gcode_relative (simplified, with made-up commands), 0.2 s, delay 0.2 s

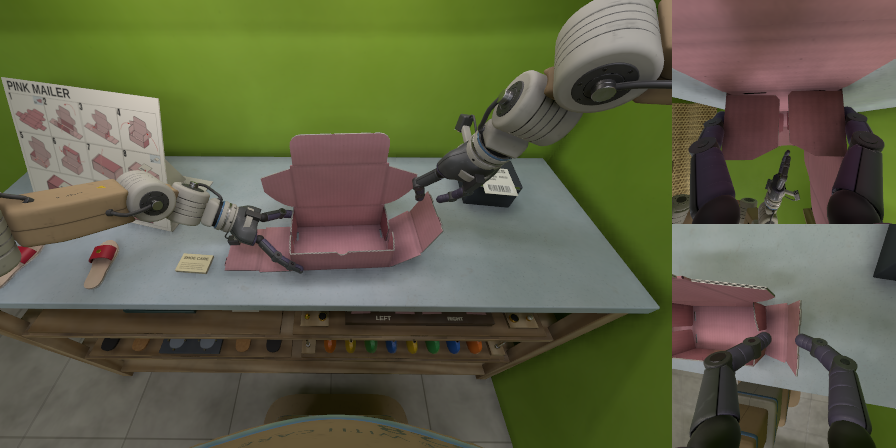R 480 -189 154, 33 18 -93, 4 -98 -18, 27, tips 0 -23 146, 0 21 146. L 465 85 32, 4 -84 -54, 100 5 0, 126, tips 0 73 145, 0 -73 146. Base. Head 0 50. Camera 101 0 528, 64 0 -77, 0 -100 0

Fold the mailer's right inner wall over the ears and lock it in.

T1 G91 G1 X0.0 Y0.0 Z0.0 A0.0 B0.0 C0.0 S29.7
T2 G91 G1 X0.0 Y0.0 Z0.0 A0.0 B0.0 C0.0 S114.9
